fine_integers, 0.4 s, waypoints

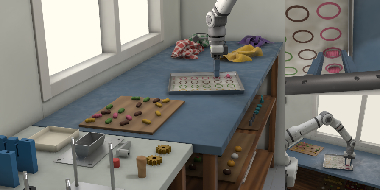R 313 -589 28, 0 1 -100, -9 -100 -1, 41. Base. Camera 609 1238 490, 1 -96 -29, -100 0 -5
31272,-58921,2808,-31326,1470,-4,4093,0,0,0

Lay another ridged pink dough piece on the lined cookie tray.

34742,-54171,6703,-31367,698,-22,4093,-6,0,1
